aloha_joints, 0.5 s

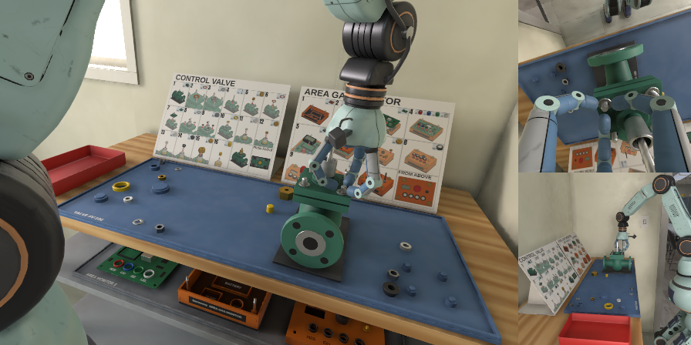R joints 32 14 107 6 52 -82, 374 -233 1012, 0 1 -100, 69 72 1, 22, tips 0 -19 133, 17 9 133, -16 9 133. Torso joints 270. Base. Camera -106 -242 1238, 86 30 -41, 36 -93 6
[0.559, 0.251, 1.874, 0.107, 0.903, -1.427, 0.15, 0.000, -0.019, 0.133, 0.017, 0.009, 0.133, -0.016, 0.009, 0.133, 0.270, 0.000, 0.000, 0.000]

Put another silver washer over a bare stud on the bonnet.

[0.565, 0.145, 1.767, 0.094, 1.113, -1.431, 0.20, 0.000, -0.022, 0.133, 0.019, 0.011, 0.133, -0.019, 0.011, 0.133, 0.270, 0.000, 0.000, 0.000]
